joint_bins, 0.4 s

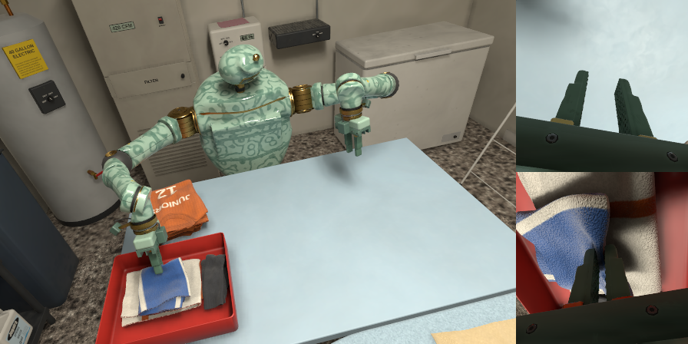R joints 109 48 -81 77 -131 99 89, 693 -344 880, 32 1 -95, -95 1 -32, 8. L joints 129 67 -83 121 151 -133 -147, 470 316 971, 14 6 -99, 93 33 15, 30. Torso joints 153. Base. Camera 1301 -85 1584, -80 7 -60, 18 98 -12

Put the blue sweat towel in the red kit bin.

126 126 124 124 130 135 123 13 128 128 128 128 128 128 128 69 128 128 128 128
